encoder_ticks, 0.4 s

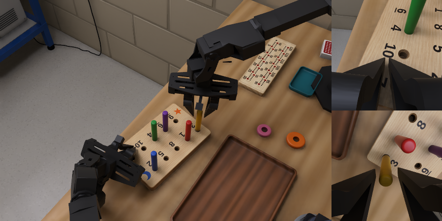R joints 52 24 80 0 76 115, 348 -98 101, 0 1 -100, 89 45 1, 25. L joints 36 34 93 68 37 77, 446 53 30, 8 -75 -66, -100 -7 -4, 4. Camera 132 341 771, 34 -48 -81, -82 -58 -1
2642,2325,2954,2049,2910,3358,25,2453,2431,3111,2825,2472,2927,4

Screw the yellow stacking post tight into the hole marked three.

2641,2334,2945,2048,2914,2793,25,2453,2431,3111,2825,2472,2927,4
